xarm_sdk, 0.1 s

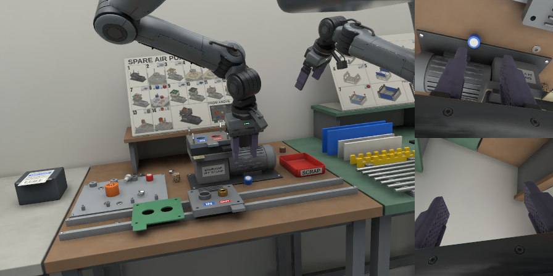R 416 -288 1135, 60 -8 -79, -17 96 -23, 94. L 289 89 978, 25 -12 -96, 32 95 -3, 42. Base. Camera -491 621 1268, 85 -46 -24, -49 -87 -9
right.set_servo_cartesian([416.2, -288.1, 1134.7, -163.9, 34.2, -160.5])
right.set_gripper_position(850)
left.set_servo_cartesian([289.3, 89.1, 977.6, -178.0, 16.0, 162.0])
left.set_gripper_position(377)
base.move(0.0, 0.0, 0.0)

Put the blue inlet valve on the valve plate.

right.set_servo_cartesian([416.4, -287.9, 1135.0, -163.9, 34.2, -160.5])
left.set_servo_cartesian([303.0, 68.6, 939.7, -177.7, 19.5, 162.1])
base.move(0.1, 0.1, 0.0)
